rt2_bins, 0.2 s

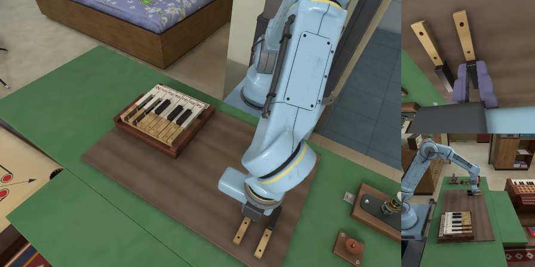R 556 188 35, 0 1 -100, 6 -100 -1, 11. Camera 787 209 520, -54 -36 -76, -57 82 1

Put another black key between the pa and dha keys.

0 128 127 144 128 128 128 253
